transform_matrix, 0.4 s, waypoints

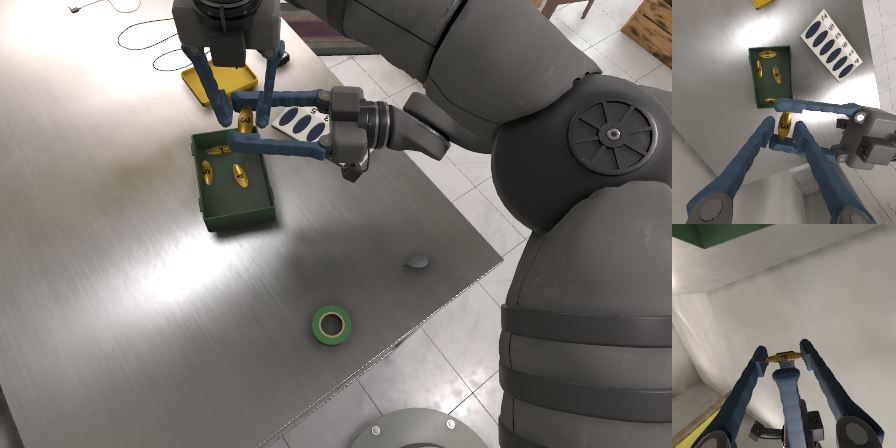R 655 303 240, 26 97 0, -97 26 0, 50. L 654 299 260, 0 0 -100, -26 -97 0, 29. Camera 265 334 700, 41 -21 -89, -29 -95 9
right matrix: 0.003 -0.966 0.259 0.655 -0.003 0.259 0.966 0.303 -1.000 -0.003 -0.002 0.240; gripper: 0.050
left matrix: 0.966 -0.259 0.002 0.654 -0.259 -0.966 0.000 0.299 0.002 0.000 -1.000 0.260; gripper: 0.029

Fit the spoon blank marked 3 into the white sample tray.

right matrix: 0.006 -0.966 0.260 0.655 -0.001 0.260 0.966 0.303 -1.000 -0.006 0.001 0.240; gripper: 0.046
left matrix: 0.966 -0.259 0.004 0.653 -0.259 -0.966 0.002 0.299 0.003 -0.003 -1.000 0.250; gripper: 0.024
